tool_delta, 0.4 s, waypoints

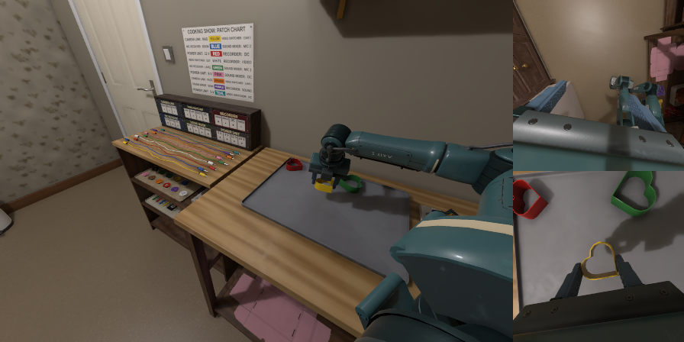R 236 392 529, 13 93 34, 92 1 -39, 57. L -529 179 -62, 0 100 0, 85 0 53, 110. Base. Head -32 33. Camera 475, 0 55 84, 100 0 0

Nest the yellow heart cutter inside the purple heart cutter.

R507643484490500526490 L500500500 B500500500
